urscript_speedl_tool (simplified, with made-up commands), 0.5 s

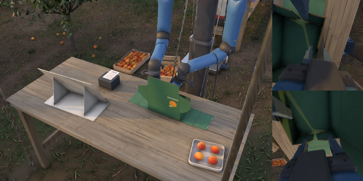R 82 1031 1292, -2 100 -2, -50 -3 -86, 71. L 212 1053 1318, -23 96 13, 51 0 86, 34. Base. Camera 1120, -2 61 79, 100 3 0

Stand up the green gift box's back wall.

right: speedl(in_tool([0.000, 0.000, 0.000, 0.00, 0.00, 0.00]), a=5)
right: rq_move(60)
left: speedl(in_tool([0.002, -0.020, -0.085, 0.06, -0.04, -0.27]), a=5)
left: rq_move(164)
set_base([0.000, 0.000, 0.000])
